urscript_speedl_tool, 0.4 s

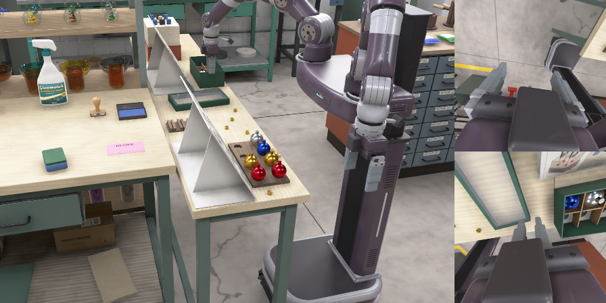R -56 722 2032, 0 100 1, -26 -1 96, 22. L 345 615 986, 0 100 0, -27 0 96, 94. Base. Camera 841, 1 49 87, 100 -2 0

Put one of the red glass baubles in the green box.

speedl(in_tool([0.003, -0.077, -0.057, 0.00, 0.00, 0.00]), a=5) # right
rq_move(174) # right
speedl(in_tool([0.000, 0.001, 0.000, 0.00, 0.00, 0.00]), a=5) # left
rq_move(0) # left
set_base([0.000, 0.000, 0.000])
